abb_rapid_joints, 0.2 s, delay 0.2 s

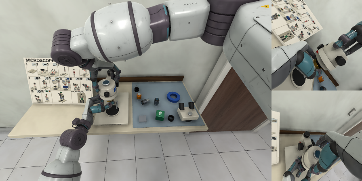R joints 134 8 -103 100 74 -103 134, 691 119 978, 1 -1 -100, 72 -70 1, 84, tips 21 3 153, 34 107 154, 8 107 154. L joints 23 13 -3 120 41 -26 63, 689 124 863, 52 -85 -5, -85 -52 -1, 25, tips 22 -26 153, 23 -87 155, 9 -56 79. Torso joints 391. Base. Head -3 43. Camera 234 -4 1347, 73 -4 -68, -5 -100 0
T_ROB_R: MoveAbsJ [133.9,8.2,-103.4,100.2,74.1,-103.0,133.5], vmax, fine, tool0;
T_ROB_R: g_MoveTo 83.9;
T_ROB_R: Set_thumb [21.0,2.8,152.9];
T_ROB_R: Set_index [34.0,107.3,154.0];
T_ROB_R: Set_middle [8.2,107.0,154.0];
T_ROB_L: MoveAbsJ [22.9,13.0,-3.2,120.4,40.8,-25.7,62.6], vmax, fine, tool0;
T_ROB_L: g_MoveTo 24.9;
T_ROB_L: Set_thumb [21.6,-26.2,153.0];
T_ROB_L: Set_index [22.7,-87.3,154.9];
T_ROB_L: Set_middle [8.9,-55.8,79.0];
Set_torso [390.9];
Set_base [0.0,0.0,0.0];
Set_head [-3.0,42.8];

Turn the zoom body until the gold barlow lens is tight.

T_ROB_R: MoveAbsJ [134.8,15.9,-103.4,108.6,64.2,-86.7,107.1], vmax, fine, tool0;
T_ROB_R: g_MoveTo 100.9;
T_ROB_R: Set_thumb [21.2,-3.7,152.9];
T_ROB_R: Set_index [34.0,117.3,154.1];
T_ROB_R: Set_middle [9.1,118.7,154.0];
T_ROB_L: MoveAbsJ [22.6,13.4,-3.5,119.9,41.0,-25.1,62.4], vmax, fine, tool0;
T_ROB_L: g_MoveTo 10.5;
T_ROB_L: Set_thumb [22.8,-43.7,149.7];
T_ROB_L: Set_index [25.2,-68.4,150.5];
T_ROB_L: Set_middle [8.9,-54.9,79.6];
Set_torso [396.0];
Set_base [-0.2,0.1,0.0];
